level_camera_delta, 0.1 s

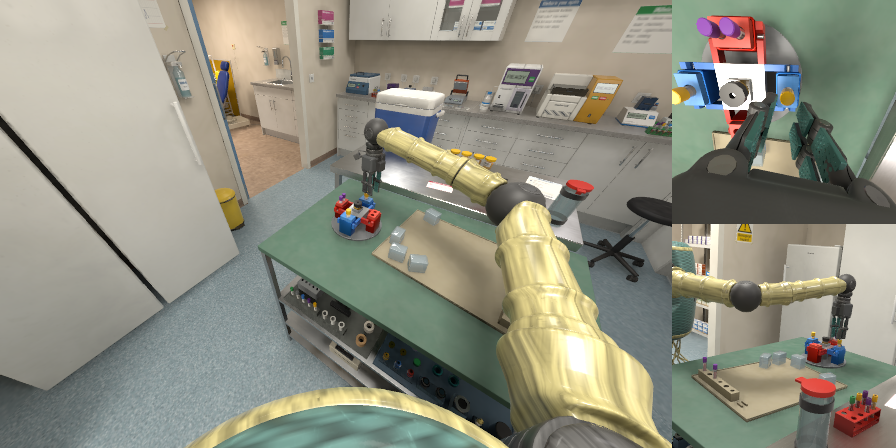R 147 489 823, 1 100 -2, 76 0 65, 28. Base. Head -12 40. Camera 645, 0 64 77, 100 0 0

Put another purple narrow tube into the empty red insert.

R511501488500501500500 B500500500 E501500
